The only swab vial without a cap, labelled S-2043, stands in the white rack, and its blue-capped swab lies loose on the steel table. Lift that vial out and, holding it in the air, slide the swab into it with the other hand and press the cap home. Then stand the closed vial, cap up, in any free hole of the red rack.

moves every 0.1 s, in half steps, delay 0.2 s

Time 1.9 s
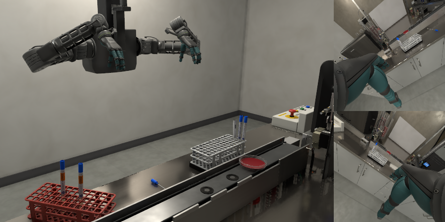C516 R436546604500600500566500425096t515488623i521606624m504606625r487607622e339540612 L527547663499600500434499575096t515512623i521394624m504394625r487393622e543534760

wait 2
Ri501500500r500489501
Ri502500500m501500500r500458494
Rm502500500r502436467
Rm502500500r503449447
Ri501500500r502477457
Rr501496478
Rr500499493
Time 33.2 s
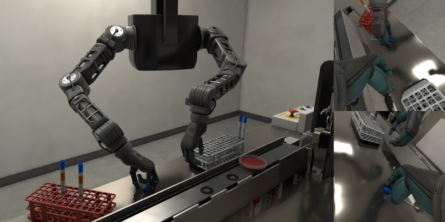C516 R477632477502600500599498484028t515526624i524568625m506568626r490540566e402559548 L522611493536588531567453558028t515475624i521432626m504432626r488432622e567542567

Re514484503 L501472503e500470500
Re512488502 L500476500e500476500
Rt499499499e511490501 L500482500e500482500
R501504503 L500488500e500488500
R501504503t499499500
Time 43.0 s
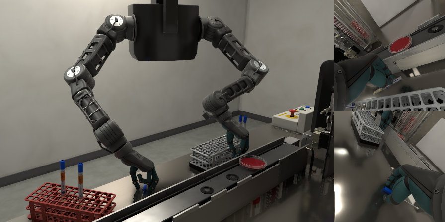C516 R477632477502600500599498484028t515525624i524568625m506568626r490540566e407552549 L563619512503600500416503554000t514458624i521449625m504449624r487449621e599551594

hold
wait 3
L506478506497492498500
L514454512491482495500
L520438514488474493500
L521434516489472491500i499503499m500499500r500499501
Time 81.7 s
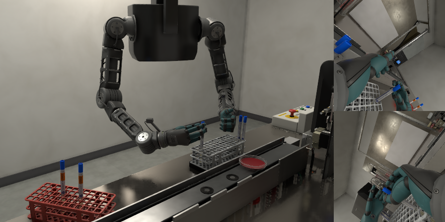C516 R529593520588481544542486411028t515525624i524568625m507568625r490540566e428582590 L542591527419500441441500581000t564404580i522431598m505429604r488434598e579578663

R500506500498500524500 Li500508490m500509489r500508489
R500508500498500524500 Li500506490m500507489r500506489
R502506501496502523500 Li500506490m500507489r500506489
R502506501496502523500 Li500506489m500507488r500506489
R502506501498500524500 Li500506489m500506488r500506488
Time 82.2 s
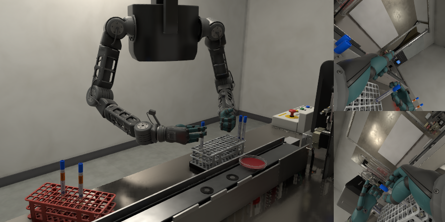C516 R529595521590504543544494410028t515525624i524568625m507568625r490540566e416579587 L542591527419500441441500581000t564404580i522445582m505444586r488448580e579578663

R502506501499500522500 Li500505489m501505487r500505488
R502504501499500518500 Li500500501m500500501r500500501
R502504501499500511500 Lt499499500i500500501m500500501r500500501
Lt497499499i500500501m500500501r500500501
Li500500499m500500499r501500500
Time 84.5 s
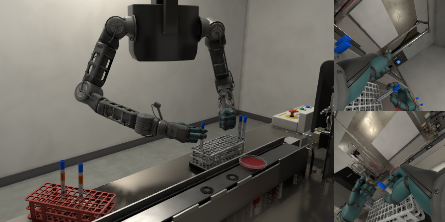C516 R530598521588521543544500410028t515525624i524568625m507568625r490540566e408574579 L542591527419500441441500581000t555400578i522450565m505450566r488453564e579578663

Li500500498m500499497
Lt509507505i499507508m500501501
Lt518530521i498507535m500506518r500501500
Lt507563539i498485557m500484550r501503502
Lt471589541i501445553m501450558r502503503
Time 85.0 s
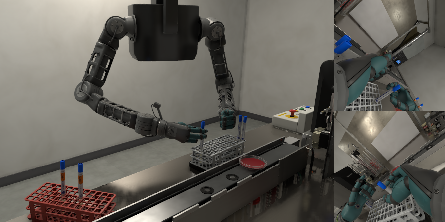C516 R530598521588521543544500410028t515525624i524568625m507568625r490540566e408574579 L542591527419500441441500581000t559404581i522455567m505451564r488453560e579578663

Lt446584525i503441528m501445540r502505505
Lt455551509i503457504m501461513
Lt474523498m501483500
Lt490509497i500493498m500490500
hold
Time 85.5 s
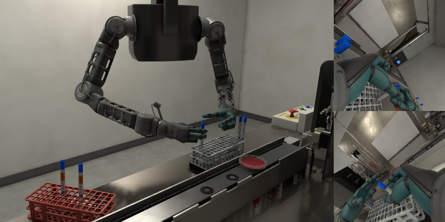C516 R530598521588521543544500410028t515525624i524568625m507568625r490540566e408574579 L542591527419500441441500581094t520507625i524397625m506400625r490460566e579578663

Lm500497500
hold
hold
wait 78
L493492501496502507500t500483501i500516501m500512500
R503500499 L487484499493504517500
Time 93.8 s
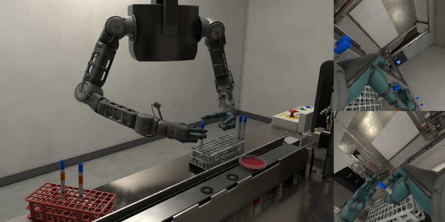C516 R530598521588521543544500410028t515525624i524568625m507568625r490540566e408574579 L542591527419500441441500581096t515512623i523394624m506394625r490460566e579578663

L480476498491504525500t500485501i500514501m500512500
L478468499489504528500t500486500i500512500m500512500
L477466501487506532500t500485500i500513500m500512500
L478468502489508533500t500487500i500511500m500512500
L483466502489506533500t500496500i500505500m500512500
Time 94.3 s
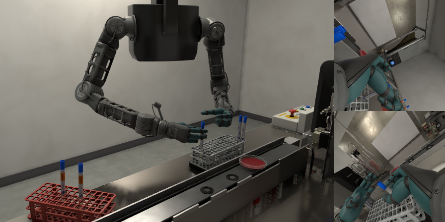C516 R530598521588521543544500410028t515525624i524568625m507568625r490540566e408574578 L537584527419480445445495583062t515490624i523415626m506411625r490460566e571580662

Rt500505500i500496500m500496500 L485466503486506533500t500498500i500505500m500506500e474506490
L486468504486506533500t500498500m500505500e484504488
Rt500505500i500495500m500496500 L491470504486508533500t500501500i500501500m500501500e489504487
Rt500504500i500495500m500496500 L493470505488508534500t500496500i500502500m500504500r500500499e491504488
Rt500504500i500495500m500496500 L494472506488506534500t500499500i500501500m500502500r501500500e493502487
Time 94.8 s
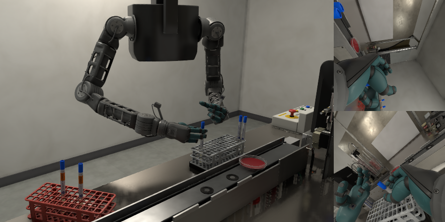C516 R530598521588521543544500410019t515530624i524564625m507565625r490540566e408574578 L533573528428447455453489588041t515481624i523426625m506425625r490460566e563582659

Rt500504500i500495500m500496500e496496495 L498474508487506532500t500496500i500503500r500500499e495502488
Rt500504500i500495500m500496500 L501474507487506532500t501500500i501500500r500500501e496502486
Rt500504500i500495500m500496500 L503478506488508534500t500501500e499504486
Rt499500500i499500500m500496500 L502480508486508533500t500501500i500499500e501502482
Rm500498500 L505482507486506533500e503502483
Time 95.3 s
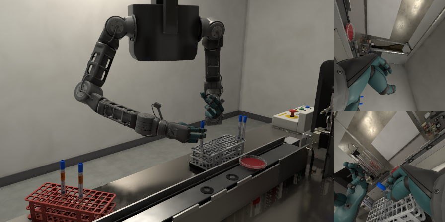C516 R530598521588521543544500410009t515534625i524558626m507559625r490540566e408574578 L534565530446423466463486592038t515479624i524427625m506427625r490460566e562583655

Rt500507498i499496499 L507484508488506534500e503502483
Rt501512496i499494498m499497498r500500497 L509488509488506534500e505502482
Rt501515495i499492497m499496497 L511490509487506532500e506502481
Rm499495498r500500497 L514492508487508532500e505502480
Ri499493498m500495498r500500497 L514494508486508533500e506502478
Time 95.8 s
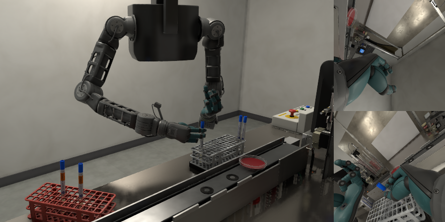C516 R530598521588521543544500410008t515535624i524557626m506558625r490540564e408574578 L536561533469408478471487595038t515480624i524427625m506427625r490460566e563583652

Rt501512496 L513498510487506532500e508500477
Rr500500497 L512500507489506528500e509500480
L510502506491504525500e505500482
Rr500501497 L510504503492504518500e503500486
L503502502497502510500e502500492
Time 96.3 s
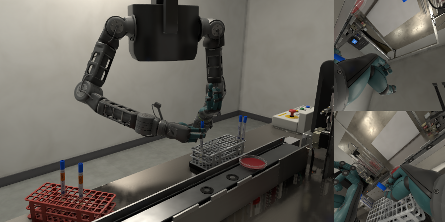C516 R530598521588521543544500410007t515536624i524557626m507558625r490540560e408574578 L541559536495401490480491598038t515480624i524427625m506427625r490460566e564584646

hold
Rt502512496i498492497r500501498
hold
hold
R500498500
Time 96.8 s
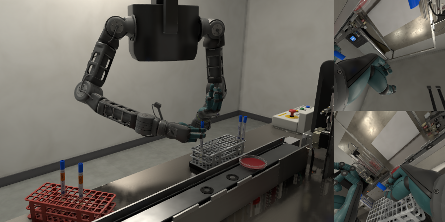C516 R530598521588521543544500410007t515536624i524557626m507558625r490542557e408574578 L542560536502400492481492598038t515480624i524427625m506427625r490460566e565584644

R500494500
R500488500
R502484501
R502480501
R502478501
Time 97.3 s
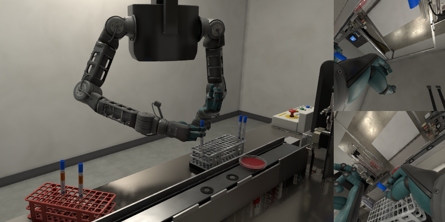C516 R530596521588521543544500410007t515535624i523557626m507558625r490542556e407573577 L542560536501400492481492598038t515480624i524427625m506427625r490460566e565584644

R500476500
R499478502
hold
R500496500
hold
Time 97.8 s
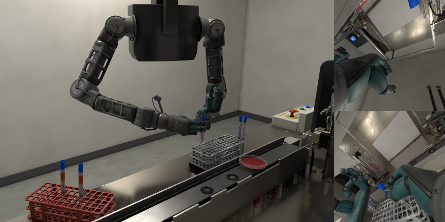C516 R530590521588521543544500410007t515535624i523557626m507558625r490542556e404571575 L542560536501400492481492598038t515480624i524427625m506427625r490460566e565584644

hold
R502480501
R502458501
R502438501
R502426501e465450448
R501412503501500498500
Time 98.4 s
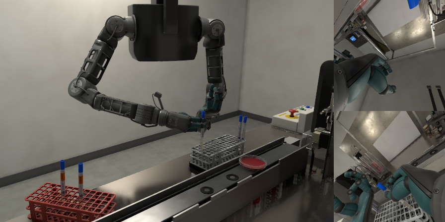C516 R531586522588521543544500410007t515535624i523557626m507558625r490542556e402568572 L542560536501400492481492598038t515480624i524427625m506427625r490460566e565584644

R500404500
R502398501503500499500
R501396503504500497500
R501398503504500497500
R503398504 L502500501
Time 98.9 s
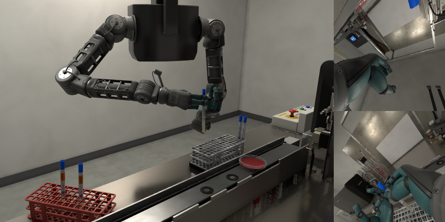C516 R531563522588520543544500410007t515535624i523557626m507558625r490542556e394554558 L542560536501400492481492598038t515480624i524427625m506427625r490460566e565584644

R502396501504500497500
R502396501
R501398503
R505402507501498498500
R517420519
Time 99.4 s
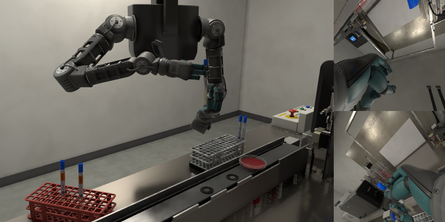C516 R531535522589518543543502410007t515535624i523557626m507558625r490542556e395550554 L542560536501400492481492598038t515480624i524427625m506427625r490460566e565584644

R532442536501500498500
R542470549
R546492553
R539502545
R530502533
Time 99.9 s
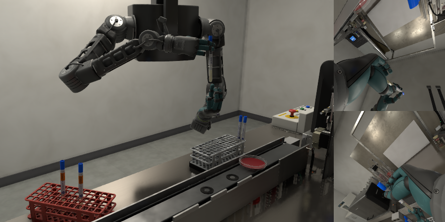C516 R537517529589517543544502410007t515535624i523557626m507558625r490542556e404551549 L542560536501400492481492598038t515480624i524427625m506427625r490460566e565584644

R515502518
hold
hold
hold
R498520499501500503500
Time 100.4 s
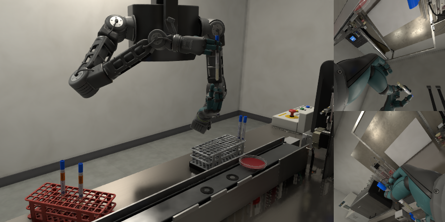C516 R543517536589516543544502410007t515535624i523557625m507558625r490542556e412556549 L542560536501400492481492598038t515480624i524427625m506427625r490460566e565584644

R498542499500500504500
R498560499499500506500
R498568499 Lt500495500i500505500m500505500
R498568499e478510522
R498562499 Lt500495500i500505500m500505500
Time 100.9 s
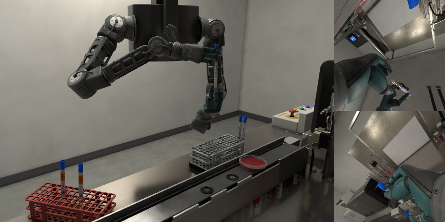C516 R543526536588519543544503410007t515535624i523557626m507558625r490542556e410557552 L542560536501400492481492598038t515480624i524427625m506427625r490460566e565584644

R500548500 Lt500496500i500504500m500504500
R500534500 Lt500498500i500501500m500501500
R501526498 Lt500494499i500504499m500503499r500500498
R500522500 Lt500498500i500502500m500501500r500500499
R500512500 Lt500495499i500503499m500503499r500500499
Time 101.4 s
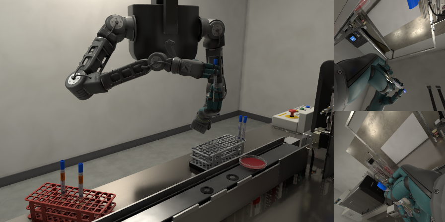C516 R543540536588519543543503410007t515535624i523557626m507558625r490542556e405560557 L542560536501400492481492598024t515473624i524434625m506433625r490460566e565584644

R500504500 Lt500499500i500500501m500501500r500500501
Rt502511497m499494497r500501500 Lt500501500i500499500m500500501
Lm500499501
Li500501500
R500504500 Lt500496500i500503500m500502499r500500499
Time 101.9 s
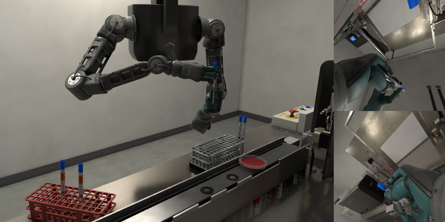C516 R543542536588519543544503410007t515535624i523557625m506557625r490543556e405560558 L542560536501400492481492598020t515470624i524435625m506435625r490460566e565584644

R500508500t502513496m500496498 Lt500498500m500503499r500501500
R500510500 Lt500496499i500501499r500500499
R500508500 Lt500493498i500503499m500505499r500500498
Lt501489497i499504498m500506498r500500497
Li499504499r500500497
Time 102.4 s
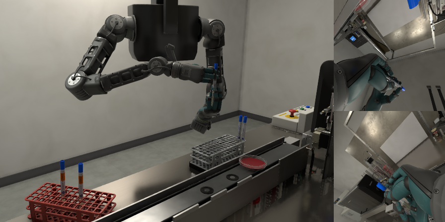C516 R543543536588519543544504410007t516535625i523556625m506557624r490543556e405561558 L542560536501400492481492598015t515468624i524438625m506437625r490460565e565584644

Lr500500497
Lt499505502i501497502m500495502r500500503
Ri499492497 Lt499506502i501496502m500494503
R500502500t502514496m500495498 Lt499506501
R500504500i498491497 Lt500502500i500504500m500504500
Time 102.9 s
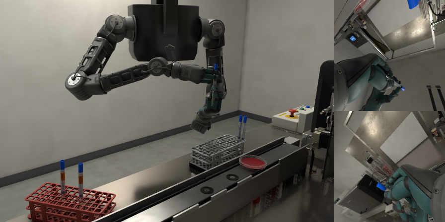C516 R543544536588520543544503410007t516535624i523556625m506557624r490543556e405561558 L542560536501400492481492598014t515467624i523439625m506438625r490460565e565584644

R500504500 Lt500499500
Lt500499500i500505500m500506499
Li500505500m500505500
Li500505500m500504500
Li500505500m500505500
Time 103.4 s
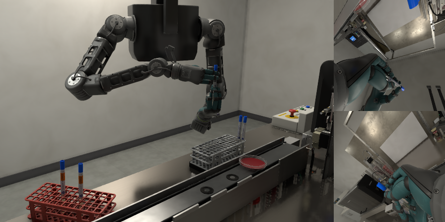C516 R543544536588519543544504410007t516535625i523556626m507557624r490543556e405561558 L542560536501400492481492598011t515469624i524443625m506443625r490460566e565584644

Lt500499500m500503500
Lt500494499i499502499m500502499
Lt501488497i499504498m500503498r500500497
Lt502484495i498506497m500505497
Lt502486496r500500497
